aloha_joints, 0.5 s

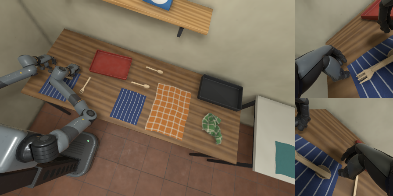R joints 41 21 -54 90 11 -79 67, 617 -4 51, 1 0 -100, 100 -6 1, 30, tips 17 24 124, 26 69 125, 6 70 124, -13 40 67. L joints 30 45 -42 101 28 -64 47, 630 188 52, 0 -1 -100, -100 7 0, 30, tips 17 -24 124, 26 -70 125, 6 -70 125, -13 -40 67. Torso joints 705. Base. Camera 168 -585 1146, 35 -2 -94, 24 -96 11
[0.521, 0.791, -0.737, 1.761, 0.480, -1.120, 0.823, 0.31, 0.017, -0.024, 0.124, 0.026, -0.070, 0.125, 0.006, -0.070, 0.125, -0.013, -0.040, 0.067, 0.711, 0.366, -0.951, 1.573, 0.193, -1.380, 1.171, 0.31, 0.017, 0.024, 0.124, 0.026, 0.069, 0.125, 0.006, 0.070, 0.124, -0.013, 0.040, 0.067, 0.705, 0.000, 0.000, 0.000]

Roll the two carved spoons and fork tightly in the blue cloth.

[0.497, 0.768, -0.759, 1.721, 0.440, -1.071, 0.830, 0.31, 0.017, -0.024, 0.123, 0.026, -0.069, 0.124, 0.006, -0.070, 0.124, -0.013, -0.040, 0.067, 0.692, 0.368, -0.986, 1.537, 0.173, -1.327, 1.199, 0.31, 0.017, 0.024, 0.124, 0.025, 0.070, 0.125, 0.006, 0.070, 0.124, -0.013, 0.040, 0.067, 0.707, 0.000, 0.000, 0.000]
